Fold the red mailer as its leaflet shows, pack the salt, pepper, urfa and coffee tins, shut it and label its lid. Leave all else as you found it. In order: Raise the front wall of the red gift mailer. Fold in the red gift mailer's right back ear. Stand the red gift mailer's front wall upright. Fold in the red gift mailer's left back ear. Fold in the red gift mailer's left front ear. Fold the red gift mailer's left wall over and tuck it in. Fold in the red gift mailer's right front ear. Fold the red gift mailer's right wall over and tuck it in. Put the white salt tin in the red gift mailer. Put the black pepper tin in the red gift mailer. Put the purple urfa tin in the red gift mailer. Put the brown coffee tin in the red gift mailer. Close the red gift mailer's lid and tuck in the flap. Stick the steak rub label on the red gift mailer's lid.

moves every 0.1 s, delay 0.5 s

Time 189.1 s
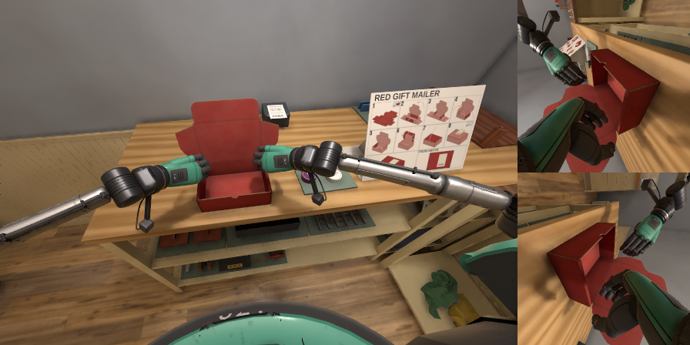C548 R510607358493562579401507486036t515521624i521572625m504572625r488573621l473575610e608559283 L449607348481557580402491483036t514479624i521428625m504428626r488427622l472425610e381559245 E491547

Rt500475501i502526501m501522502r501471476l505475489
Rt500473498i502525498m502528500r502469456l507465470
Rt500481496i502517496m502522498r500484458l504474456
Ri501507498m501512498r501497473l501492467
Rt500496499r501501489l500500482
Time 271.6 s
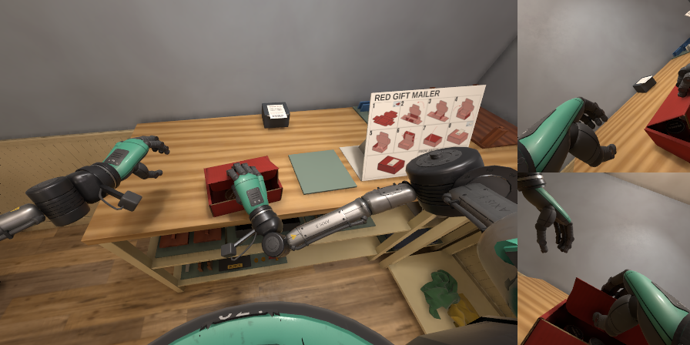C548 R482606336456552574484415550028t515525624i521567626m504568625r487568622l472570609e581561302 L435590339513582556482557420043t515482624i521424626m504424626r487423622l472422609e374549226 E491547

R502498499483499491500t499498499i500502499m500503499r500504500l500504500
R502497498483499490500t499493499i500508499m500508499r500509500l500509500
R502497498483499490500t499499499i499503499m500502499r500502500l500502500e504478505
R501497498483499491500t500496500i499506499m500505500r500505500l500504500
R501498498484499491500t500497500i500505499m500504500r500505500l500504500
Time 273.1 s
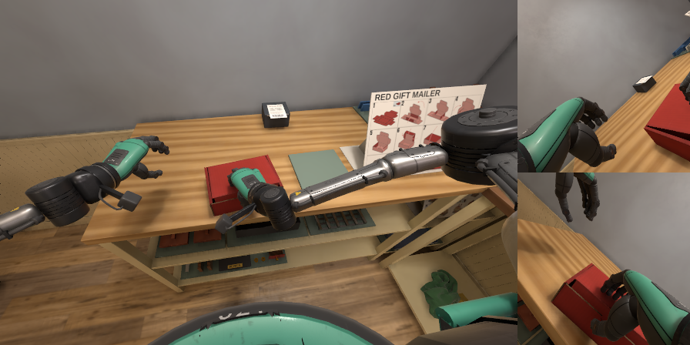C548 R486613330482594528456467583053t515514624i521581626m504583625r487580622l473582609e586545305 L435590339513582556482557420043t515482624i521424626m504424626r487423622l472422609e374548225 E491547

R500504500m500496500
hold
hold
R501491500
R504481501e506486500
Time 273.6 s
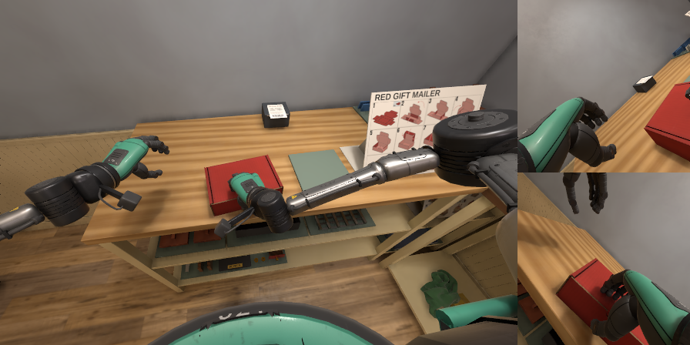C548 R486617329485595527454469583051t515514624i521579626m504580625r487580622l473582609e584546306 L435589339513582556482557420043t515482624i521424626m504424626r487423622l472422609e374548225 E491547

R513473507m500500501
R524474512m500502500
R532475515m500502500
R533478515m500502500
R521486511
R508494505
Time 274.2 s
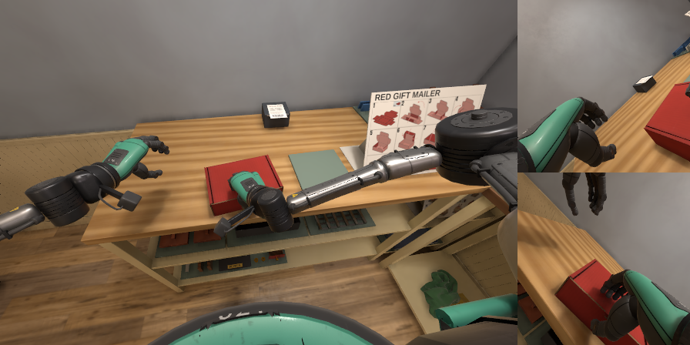C548 R487614329486595527454469583049t515514624i521579626m504577625r487580622l473582609e585545306 L435590339513582556482557420043t515482624i521424626m504424626r487423622l472422609e374548225 E491547

Re498496501
R499500500
hold
hold
Rt500497501i499504501m500495498r500499499
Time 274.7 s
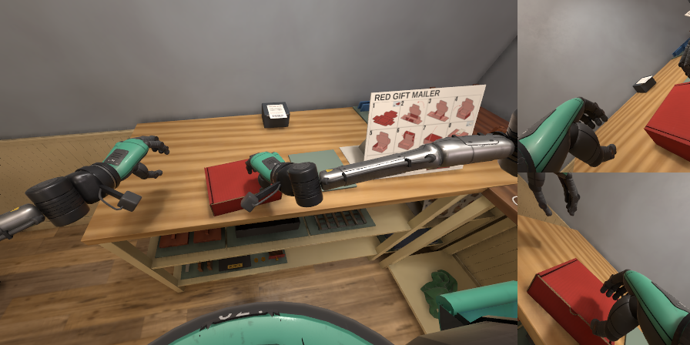C548 R500603335485595527454469583050t515514624i521579626m504579625r487580622l473582609e599536298 L435589339513582556482557420043t515482624i521424626m504424626r487423622l472422609e374549226 E491547

Rt500489501i498513501m500479488r501485494l501494500
Rt500481500i496521499m501467469r502466477l504474493
Rt500479498i495520497m502472461r502465459l506458472
Rt501485498i497513497m502487468r500478458l505467455
Rm501497484r501493474l502486463
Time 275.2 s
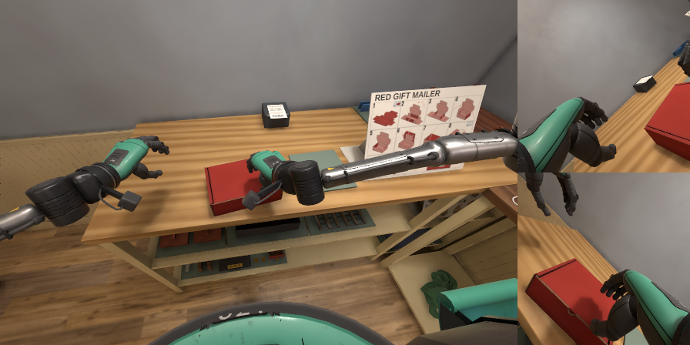C548 R500603336486595527454469583050t515514624i521579626m504579625r487580622l473582609e599535298 L435590339513582556482557420043t515482624i521424626m504424626r487423622l472422609e374549226 E491547

Rm500499493r501499490l500499481
Rt500499500m500500495l500500496
Rr500500498l501500498
Rm500501498r500500498l501500498
R502498503501500500500t500503501i500492502r500501496l500501498 L501498501499501501500t500498500i500501500m500501500r500502500l500502500
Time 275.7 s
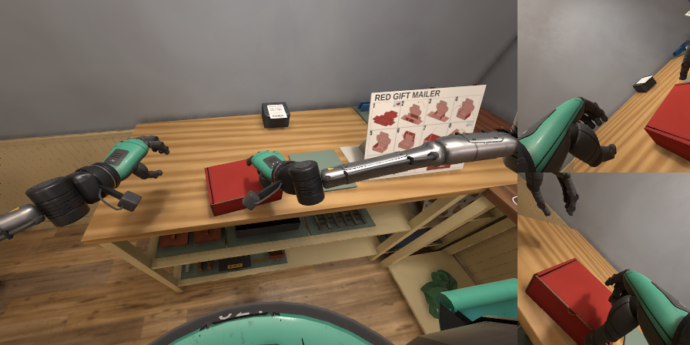C548 R500603336486595527454469583068t515491624i516604624m506543584r489540580l479539580e599535298 L435590339513582556482557420043t515482624i521424626m504424626r487423622l472422609e374549226 E491547

R510488517503498503500t500508502i500486502 L506492503495504504500
R518477533505495506500t500511501i500484501l500501499 L512484505490508506500t500499500m500501500l500501500
R524470542505491507500t500512501i500488500 L516479506487510508500i500501500
R525469544504487506500t499510500i499489500 L518479506487511509500
R524469544503486507500t499510500i499488500e517482482 L518480506486512509500
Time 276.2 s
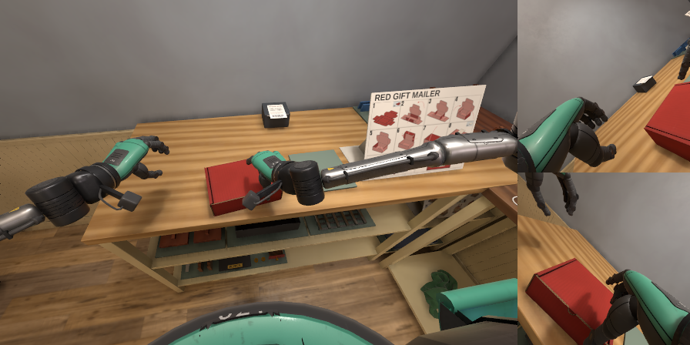C548 R500603336486595527454469583072t515488623i516606624m506543575r490539569l479538561e599535298 L435590339513582556482557420043t515482624i521424626m504424626r487423622l472422609e374549226 E491547

R523469544504488508500t500510500i500489500e510483489 L517480506486512508500
R523469543505492510500t500509500i500489500e506489493 L517480506486512508500
R523470542506496511500t500509500i500494500 L517480505487511508500
R522470541508500512500t500509500i500495500 L518479506487511508500
R522472539509504513500t500509500 L518481506487511508500
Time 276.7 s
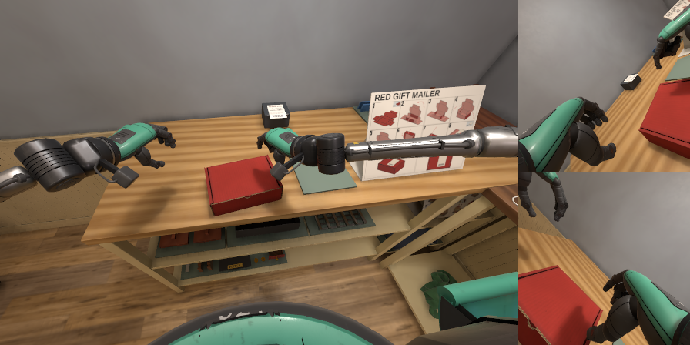C548 R508593351475592531448460575047t515502625i515585626m506544574r490540566l479539559e609531290 L440583341510591541466541416040t515481624i521426626m504425626r487425622l472423609e375547234 E491547

R520475535510508513500t501503499i501493499 L517481506487511508500
R518478531510510512500t500501500i500499500 L516482506488510508500
R515480528510511511500t500503499i500498499 L515482505489509508500
R514480526510512511500t501515497i501489497m500500498r500500498l500500499 L515483505489509508500
R514481525511513510500t500501500i500501500m501500500r500500499l500500501 L516482506488510508500
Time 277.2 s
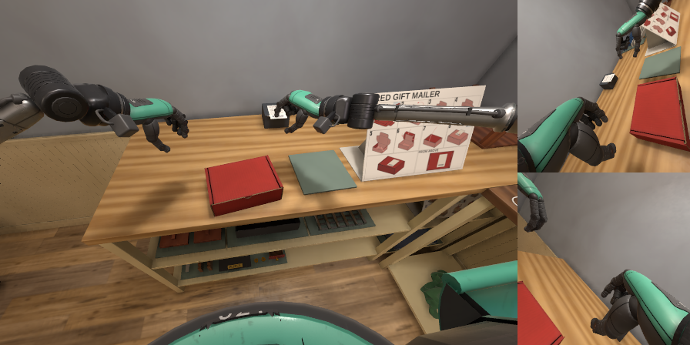C548 R519577374456582535448444564026t515517625i515571626m506544574r490540566l479539559e612528286 L449573344502599516445515418040t515481624i521426626m504425626r487425622l472423609e380547253 E491547

R513482525511514510500t500498501i499505501m500500501l500500501 L517482506487510508500
R516480530511512510500m500500501r500500501 L514485505490508506500
R519476536511508511500 L507492502495504503500
R516479532510504509500
R507489516 L499499499500500500500
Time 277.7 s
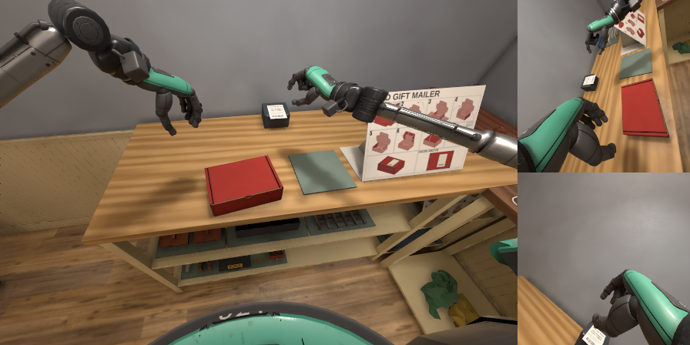C548 R527565390448565556471425560013t515526624i516564624m506544574r490540566l479539559e611548284 L456564346490599496431490429040t515481624i521426626m504425626r487425622l472423609e392542272 E491547

R501496504
R500498499
L501500500
hold
hold
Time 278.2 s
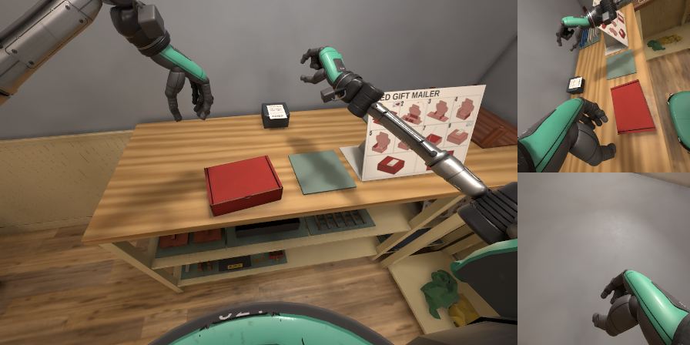C548 R535554406449544574493413548017t515524625i515569625m506544574r490540566l479539560e599567286 L461558347480597483425474439040t515481624i521426626m504425626r487425622l472423609e402536282 E491547

hold
hold
L500500500
hold
hold
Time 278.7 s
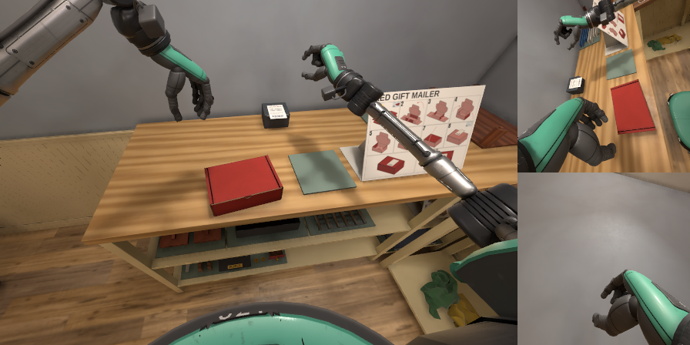C548 R536553408449542575495412547018t515524625i515569625m506544574r490540566l479539560e598568287 L461558347480597484425474439040t515481624i521426626m504425626r487425622l472423609e402536282 E491547

R500501500 L500501500
R500506500e501506501 L500506500e502510502
R500513500e501513501 L500512500e503522504
R499521501e501521501 L500520500e504531505
R500524501e500524501 L499524501e503533504
R500526501499500500500e500526500 L499526501e502533504
R500524500e500526501 L500525500e502531504
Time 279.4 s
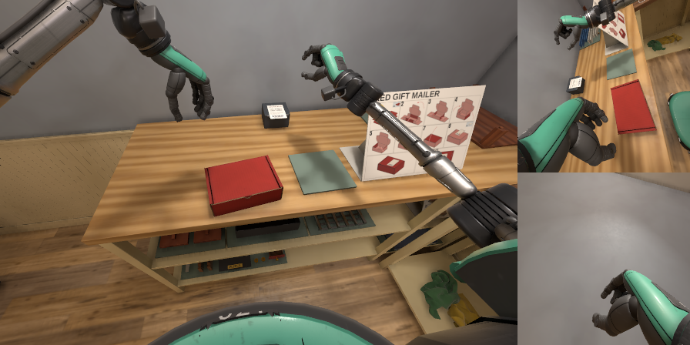C548 R536553408449542575495412547018t515524625i515569625m506544574r490540566l479539560e598568287 L461559347480597484425474439040t515481624i521426626m504425626r487425622l472423609e402536282 E491547

R499522499e501525501 L500522500e501529505
R499522499e502524501 L500521500e501529505
R500520500e503523502 L500520499e501527505
R501520501e502523502 L500521500499500500500e501527505
R500521500e502524502 L500521500e501527505
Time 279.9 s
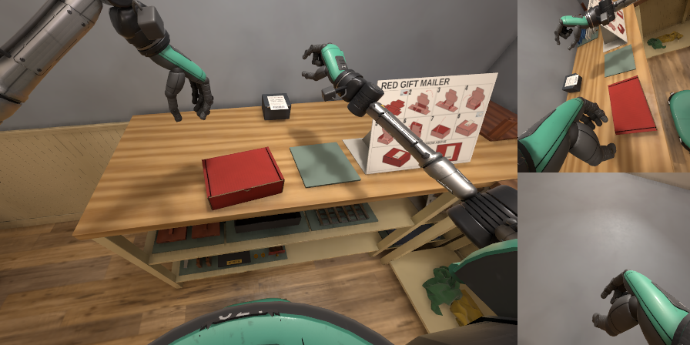C550 R536555406449543574495412547018t515524625i515569625m506544574r490540566l479539560e598569285 L462560346480597483425474439040t515481624i521426626m504425626r487425622l472423609e404541282 E491547

R500522500e502525501 L500522500e500528505
R500522500e502525502 L500521500e500529505
R500521500e502524502 L500521500e500528506
R500521500e502525502 L500520500e500528506
R500521499e502526501 L500521499e499529506
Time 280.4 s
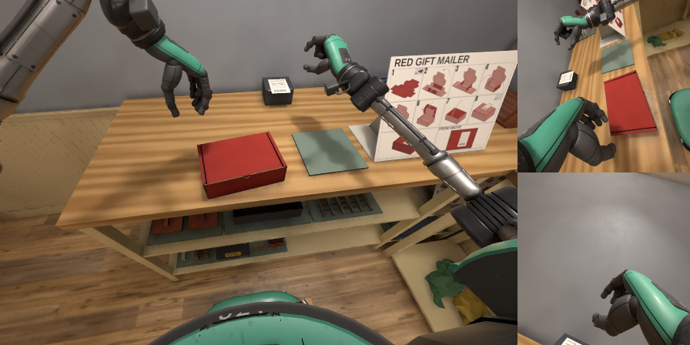C552 R537554403449543574495412547018t515524625i515569625m506544574r490540566l479539560e600569282 L462559342480597483425474440040t515481624i521426626m504425626r487425622l472423609e404544281 E491547

R500520499e502526502 L500521499e500530506
R500518499e503525502 L500519499e500529507
R500515499e504524503 L500516499e501527508
R500509499e503519503 L500510499501500500500e502522508
R500501499501500500500e501510502 L500503499e502512505
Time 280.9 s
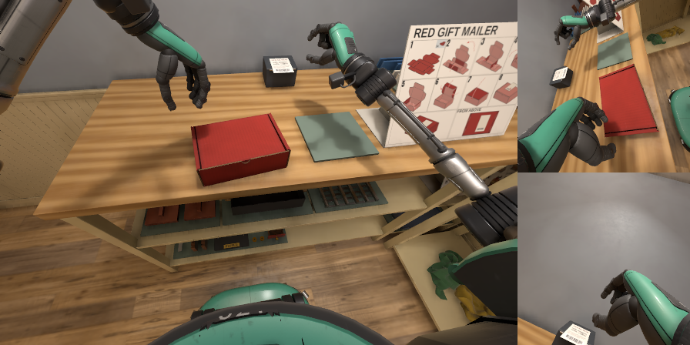C554 R537553398449543574495412547018t515524625i515569625m506544574r490540566l479539560e601569278 L463558338480597483425474440040t515481624i521426626m504425626r487425622l472423609e405546279 E491547

L500498499e502503502
hold
hold
hold
R496514513
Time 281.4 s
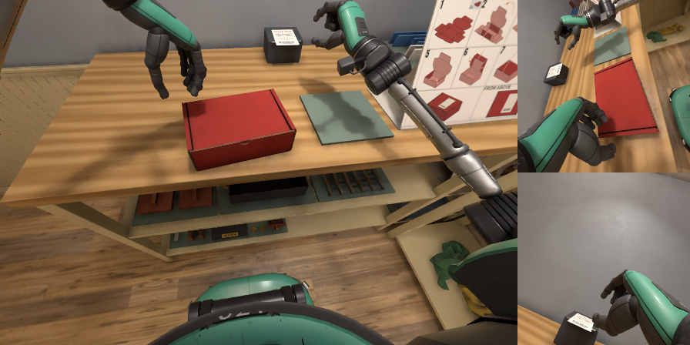C557 R538548392449543574495412548018t515524625i515569625m506544574r490540566l479539560e604568274 L464553332480597483425474440040t515481624i521426626m504425626r487425622l472423609e406546277 E491547

R491525524
R487532530
R487531530
R487530529
R488527528
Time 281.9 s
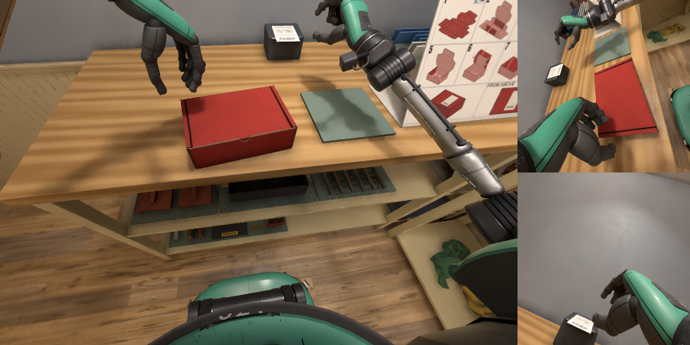C557 R538547392449543575495412547018t515524625i515569625m506544574r490540566l479539560e604568274 L464552332480597484425474440040t515481624i521426626m504425626r487425622l472423609e407546278 E491547

R488521526
R488514525
R488508522
R490504519
R491502517
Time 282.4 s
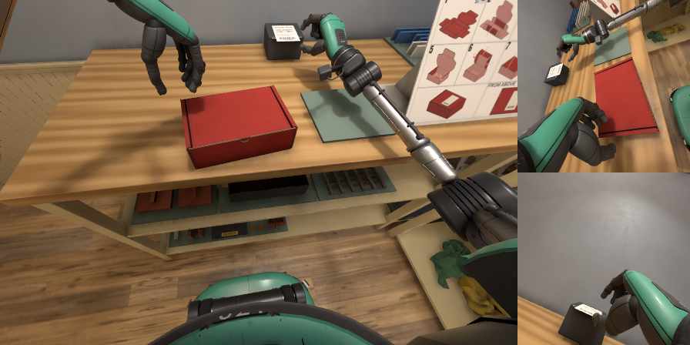C557 R533561406449543575495412547018t515524625i515569625m506544574r490540566l479539560e592571283 L464552332480597484425474440040t515481624i521426626m504425626r487425622l472423609e407546278 E491547

R492501515
R495500509
hold
hold
Rt500504500i500498500
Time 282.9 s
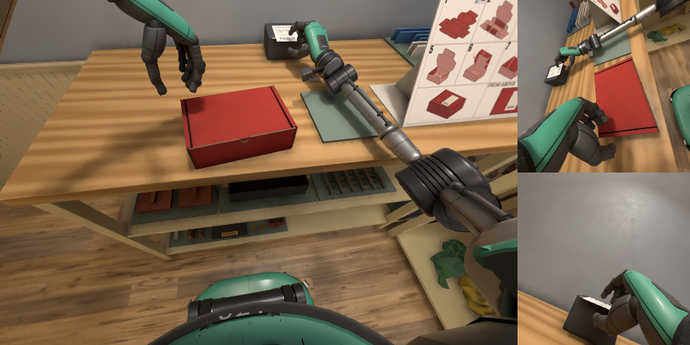C557 R527568418449543575495412547018t515524625i515569625m506544574r490540566l479539560e579568292 L464552332480597484425474440040t515481624i521426626m504425626r487425622l472423609e407546278 E491547

R500500500t500506500i500495500
Rt500506500
Rt500505500i500495500
Rt499505500i500495500
Rt499505500i500495500
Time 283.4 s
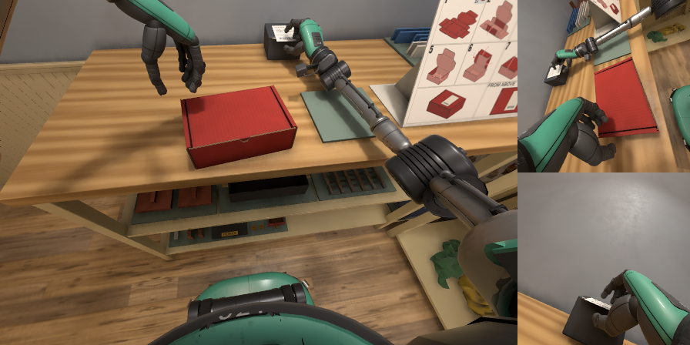C557 R525568422449543575495412547017t515524625i515569625m506544574r490540566l479539560e575565296 L464552332480597484425474440040t515481624i521426626m504425626r487425622l472423609e407547278 E491547

Rt500505500i501495500
Rt501505500i501495500
Rt500505500i500495500
Rt500505500i500495500
Rt500505500i501495500
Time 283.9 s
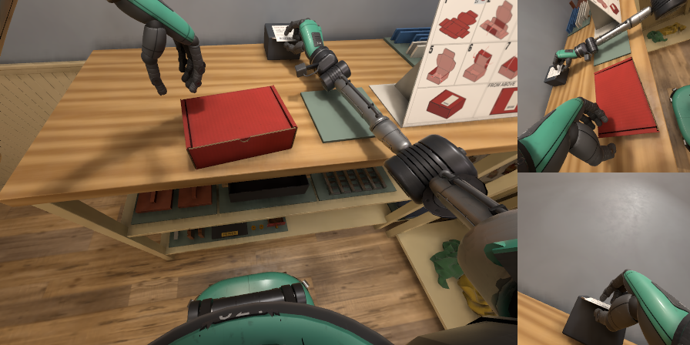C557 R525568422449543575495412547005t515533625i515561626m506544574r490540566l479539560e574565296 L464552332480597484425474440040t515481624i521426626m504425626r487425622l472423609e407547278 E491547

Rt501504498i501496498l500500499
Rt501507497i502492497m500500497r500500497l501500497
hold
Rt500507498i501491497m500500497r500500497l501500497
Rm500500497r500500497l500500497
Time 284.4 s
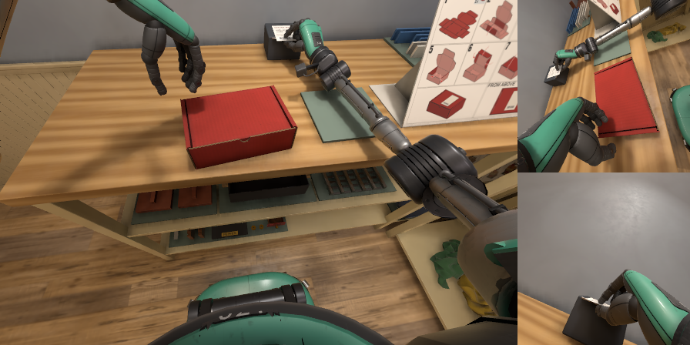C557 R525568422449543575495412547000t515539625i516555626m506544574r490540566l479539560e574565296 L464552332480597484425474440040t515481624i521426626m504425626r487425622l472423609e407547278 E491547

R501497496m500500497r500500497
R501493492m500500497r500500497l500501498
R502488487m500500497r500501497l501501498
R503483482t502506498m500500497
R503481480m500500497l500501498
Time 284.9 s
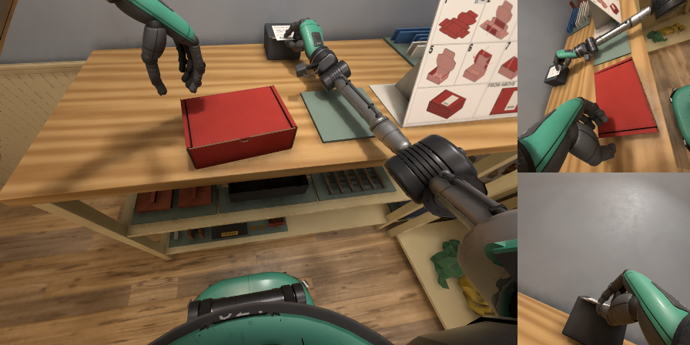C557 R525568422449542575495412547000t515541624i517555626m506544571r490540563l479539557e574565296 L464552332480597484425474440040t515481624i521426626m504425626r487425622l472423609e407547278 E491547

R502480481t502504499i501495499m500501499r500501499l500501499
R502478480t502503499i501496499m500500501r500501500l500500501
R503474478m500500502r500501501
R503473473r500500502
R503475471m500500501l500500501
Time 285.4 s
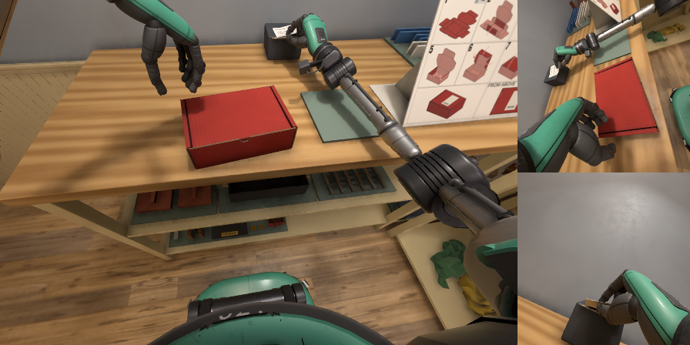C557 R525563417449543575495412547000t514542624i516553625m506544566r490541559l479540553e579567293 L464552332480597484425474440040t515481624i521426626m504425626r487425622l472423609e406547278 E491547

R502485479
R500494491
hold
hold
hold
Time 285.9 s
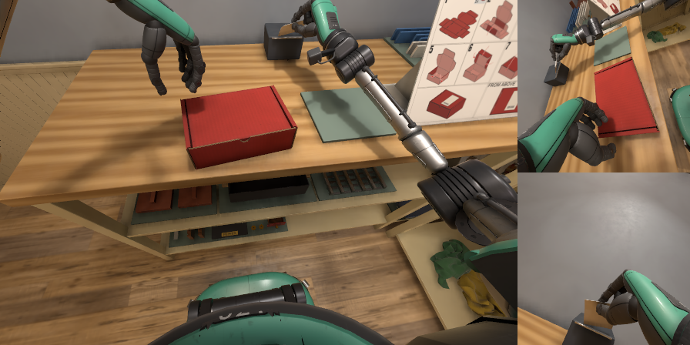C557 R527551405449543575495412547000t515541624i517553626m506544567r490541560l479541554e589569286 L464552332480597483425474440040t515481624i521426626m504425626r487425622l472423609e407547278 E491547

hold
R500497500 L500497499
R500491500e499492499 L500492499e503494499
R501484499e498484498 L500485499501500500500e504487497
R501475498501500500500e497476497 L501477499e505479495
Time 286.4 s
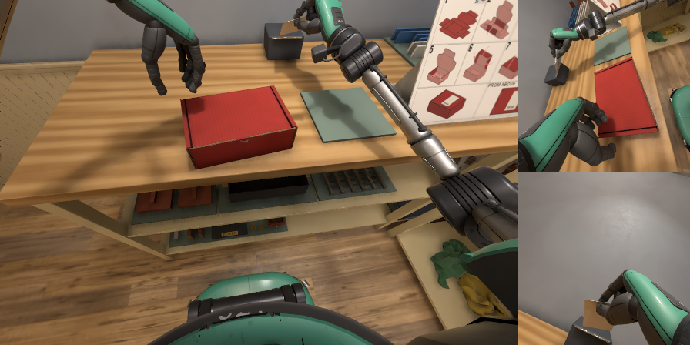C557 R527548401449543575495412547000t515541624i517553626m506544567r490541560l478541554e593570283 L464552332480597483425474440040t515481624i521426626m504425626r487425622l472423609e407547278 E491547

R500473498e497473497 L501474498e506475495
R500471499e497471498 L500471499e506473496
R500475500500500500500e497472498 L500475500e505475495
R500478500e498473498 L500477500e504475495
R500478500e498474498 L500478500e504476495
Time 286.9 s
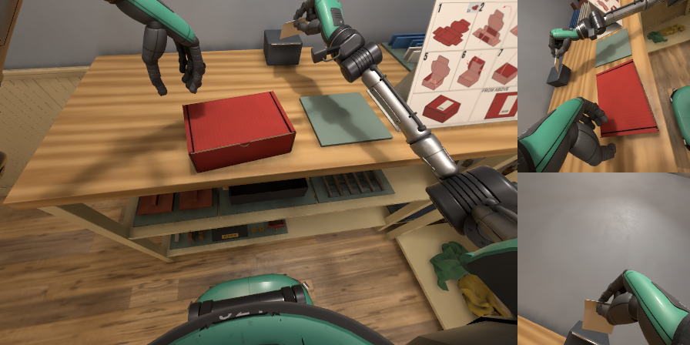C556 R527547403449543575495412546000t515541624i517553626m506544567r490541560l478541554e592571285 L464552333480597484425475439040t515481624i521426626m504425626r487425622l472423609e407548279 E491547

R500479500e497475498 L500479500e504477495
R500480500e497475498 L500480500e504478495
R500479500e497474498 L500478500e504477496
R500479500e498474498 L500478500e504477496
R500479500e498474498 L500478500e504477496
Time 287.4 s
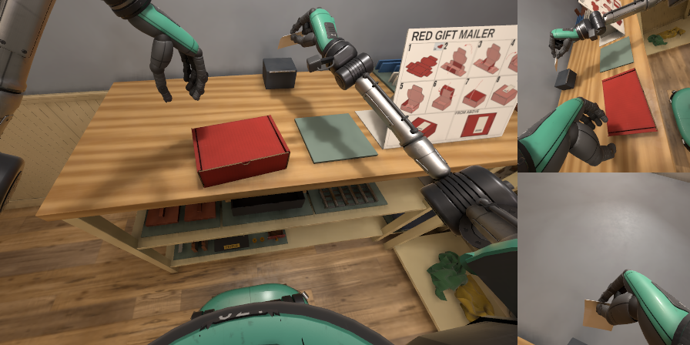C553 R526548408449542575495411546000t515541624i517553626m506544567r490541560l478541554e590570289 L463552338480597484425475439040t515481624i521426626m504425626r487425622l472423609e409549282 E491547

R500479500e498474499 L500479500e504477497
R500480500e498475499 L500479500e504477497
R500481500499500500500e498476499 L500481500e504479497
R500484501e497477498 L500484501e504481497
R500490501e497482498 L500490501499500500500e503486497
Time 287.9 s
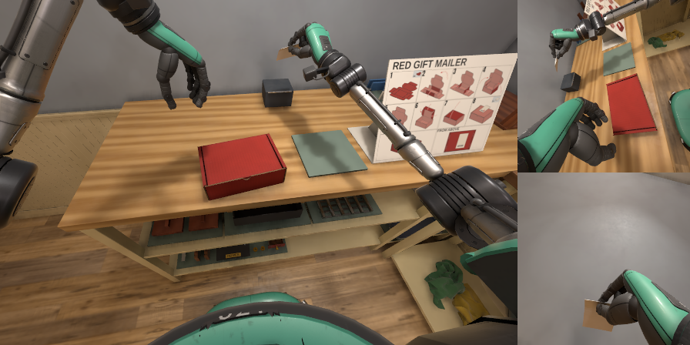C551 R525550413449542575495411546000t515541624i517553626m506544567r490541560l478541554e588570293 L462554343480597484425475439040t515481624i521426626m504425626r487425622l472423609e410550284 E491547

Le502494498
hold
hold
hold
R500498500
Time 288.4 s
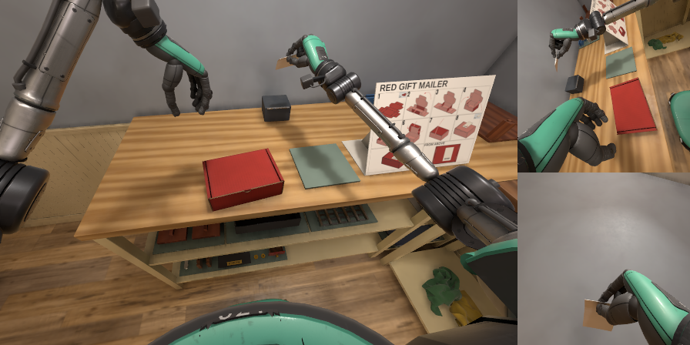C549 R525552416449542575495412547000t515541624i517553626m506544567r490541560l478541554e586569295 L462557346480597484425475439040t515481624i521426626m504425626r487425622l472423609e412551286 E491547

R498501495 L500502499
R491509480502498500500 L500519499e490504493
R485517464503497501500 L499536499e486511488
R482521456504497501500 L499545499
R482521455505497501500 L499546499501500500500
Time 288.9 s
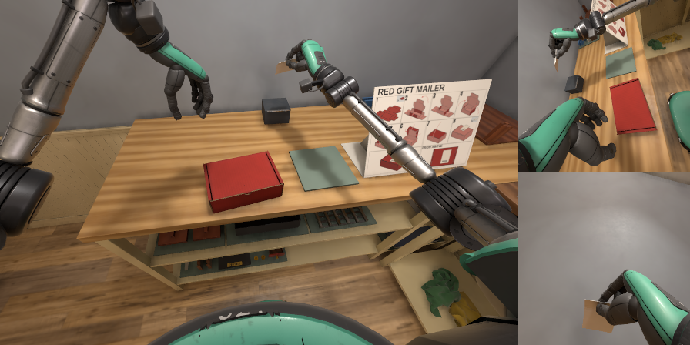C549 R524554417449543575495412547000t515541624i517553626m506544567r490541560l478541554e586569295 L462558347480597483425474440040t515481624i521426626m504425626r487425622l472423609e412551285 E491547

R482521455505497501500t503505499 L499546499
R482521455505497501500t503506498i500495498 L500546500
R482521455504497501500i500494498m500500499r499500499l500500499 L500546500
R481522455504496501500t503507498r499501498 L500542500
R481522455504496501500t502507498m500500498l500500498 L499525499
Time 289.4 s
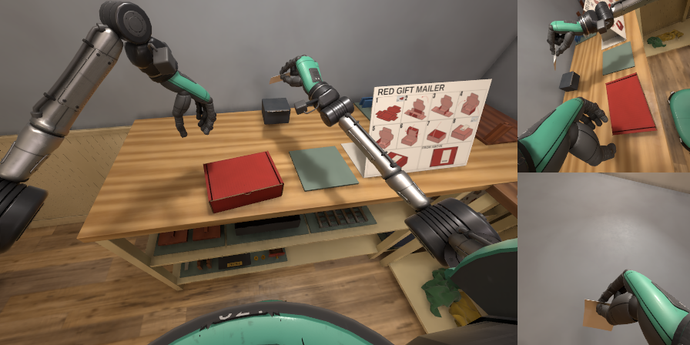C549 R519561402446539575494410543000t515541624i517553626m506544567r490541560l478541554e585579286 L461573346480597483425474440040t515481624i521426626m504425626r487425622l472423609e409555282 E491547

R481522455505496501500 L500508499
R481522455505496501500r500500499
R481522455505496501500
R481522455504496501500
R482522456504497501500
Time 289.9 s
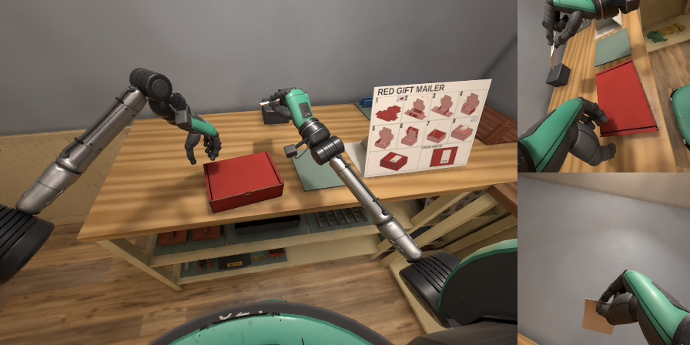C549 R510571380442533574493407536000t515541624i516553626m506544566r490542559l478541553e582594267 L461595346480597484425474439040t515481624i521426626m504425626r487425622l472423609e407565275 E491547

R482522458504497501500
R484523463504497500500
R490525475502497500500
R495525487501498500500e501499494
R498516496e501499500
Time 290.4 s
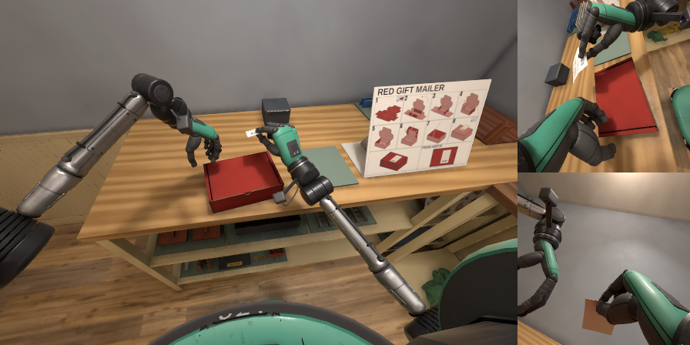C549 R500582357437526573493404528000t515542624i516553626m506544565r490542558l478541552e578600248 L461596346480597484425474439040t515481624i521426626m504425626r487425622l472423609e407566274 E491547

Re501500502
hold
R500500500
L500499500
hold
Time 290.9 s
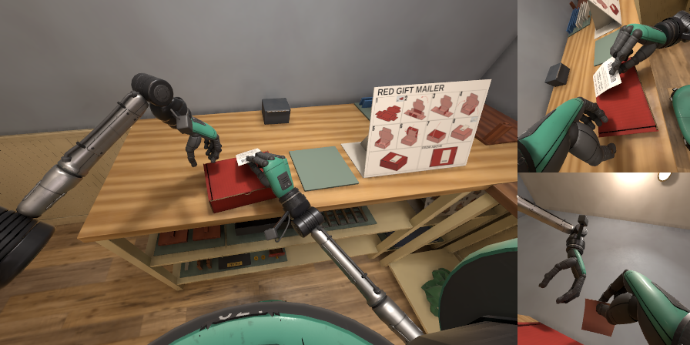C549 R495594343434522572493403523000t515542624i516553626m506544565r490542558l478541552e576602236 L461596346480597484425475439040t515481624i521426626m504425626r487425622l472423609e407566275 E491547

L500499500
hold
hold
hold
R500506497498500507500
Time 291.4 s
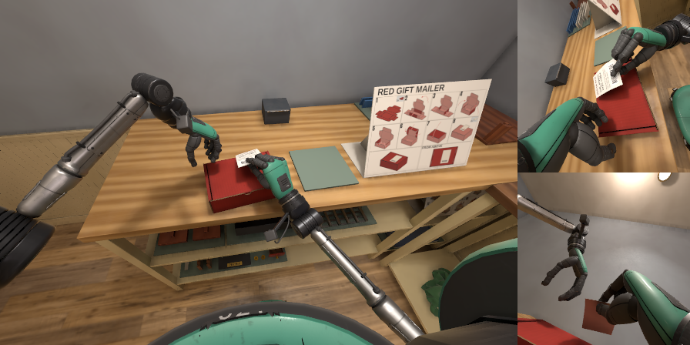C549 R495595343434522572493403523000t515542624i516553626m506544565r490542558l478541552e576601236 L461596346480597484425474439040t515481624i521426626m504425626r487425622l472423609e407566275 E491547

R499513494496501513500
R499514495497501511500
R499510498499500505500
R501509499497500500500
R501509497495500499500 L503500501
R502508496493500498500 L515503504
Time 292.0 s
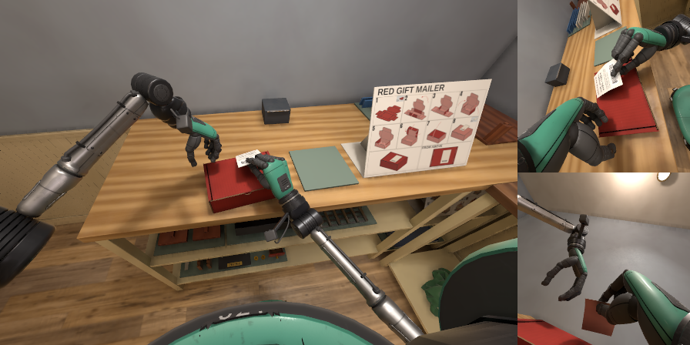C549 R495596343434521572495403524000t515542624i516553626m506544565r490542558l478541552e575602236 L461596346480597484425474439040t515481624i521426626m504425626r487425622l472423609e407566275 E491547

R501508496493500498500 L528506508500501500500
R501507497492500498500 L535509511
R501507498493500498500 L537509512
R501504499496500498500 L535509512
L531510510
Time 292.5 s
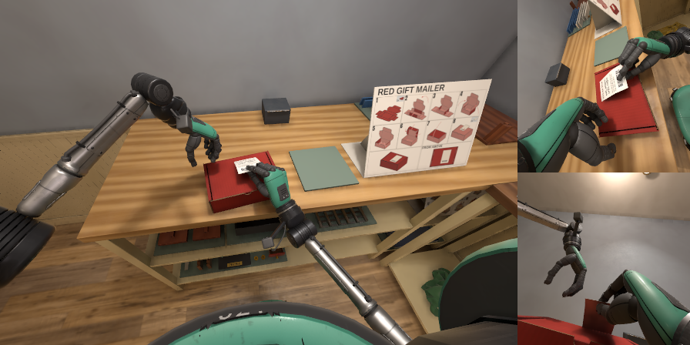C549 R495601341433519571505405530000t515542624i516553626m506544565r490542558l478541552e572602233 L461596346480597484425474439040t515481624i521426626m504425626r487425622l472423609e407566275 E491547

L521512507
L512513504
L506513502
L505512501
L504512501
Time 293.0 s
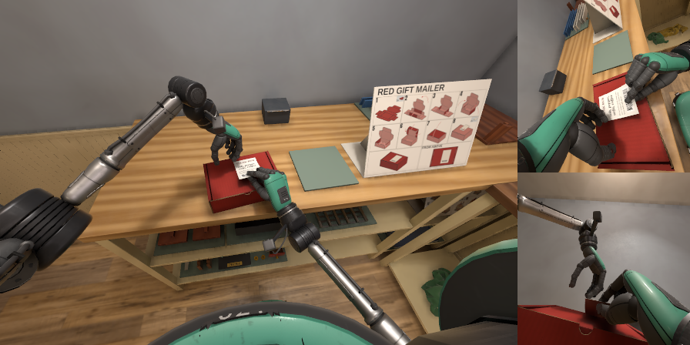C549 R495605340433529568501409540000t515542624i516553626m506544565r490542558l478541552e573602230 L477600351480597484424474440040t515481624i521426626m504425626r487425622l472423609e419567282 E491547

L504512501
hold
L501503500
Li500498500
hold
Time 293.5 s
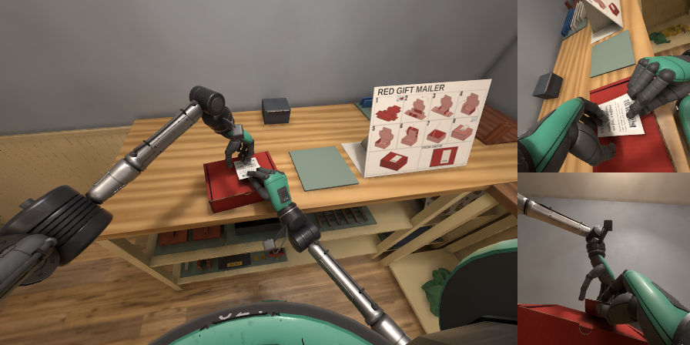C549 R495605340433529568501409540000t515542624i516553626m506544565r490542558l478541552e574602230 L484606354480597484424474440040t515481624i521426626m504425626r487425622l472423609e425568283 E491547

Rt502505498i501495498 Li500497500
Rt501502499i500498499
Rt500499500i500501500 Li500496500
Rt500499500i500502500 Li500496501
Rt500498500i500502500 Li500496501
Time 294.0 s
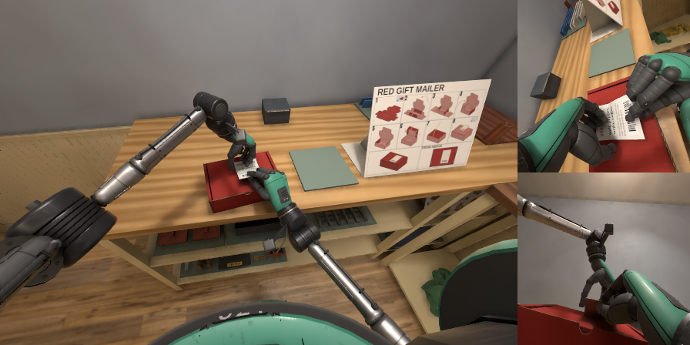C549 R495605340433529568501408540000t515542624i516553626m506544565r490542558l478541552e573602230 L486609354480597485424475440039t515481624i521428625m504426625r487425622l472423609e426569283 E491547

Rt500497500i499503500
Rt500494500i499506500m500500501r500500501l500500501 Li500496501
Rt501489500i499509500m500499505r500500503 Lm500498500
Rt501488500r500499504l501498503 Li500495501
Rt501490500m500501504r500500504l501499505
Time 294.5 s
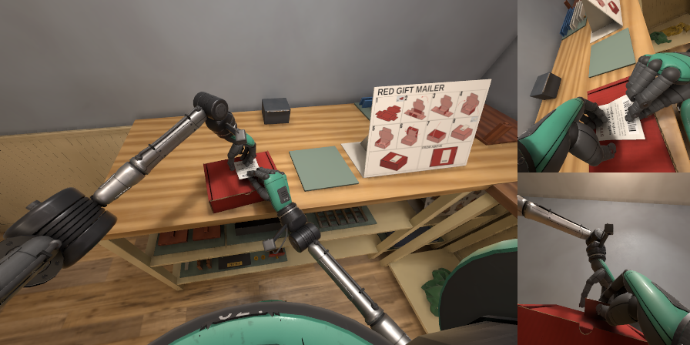C549 R495605340433529568501408540000t515540624i516554625m506544565r490542558l478541552e573602230 L486609354480597485424475440039t515481624i521427625m504426625r487425622l472423609e426569283 E491547

Rm500501503r500501503
Rr500500502l500500503 Li501494500
Rt502499500m500500502r500500502 Lm500500501
Rt502500500m500500502l500500502
Rt502501500r500499501
